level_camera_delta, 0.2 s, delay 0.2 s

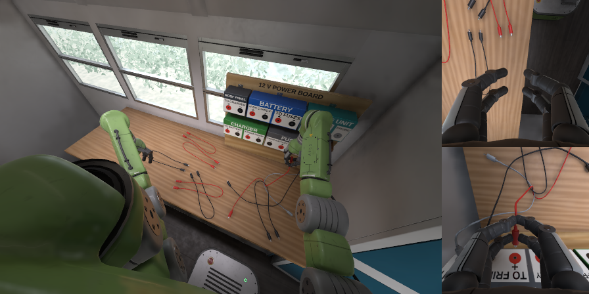R 338 599 414, 2 100 3, -93 0 38, 0, tips 18 -3 146, 18 6 148, -18 11 145, -18 -11 145. L -364 595 400, 0 100 0, -38 0 -92, 26, tips 18 21 147, 18 -21 147, -18 -21 147, -18 21 147. Base. Camera 817, 0 76 64, 100 0 0

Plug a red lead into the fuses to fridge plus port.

R501501502500500500500t500540466i500447444m500449455r500552453 L500500500500500500499t500499500i500500500m500500500r500500500 B500500500
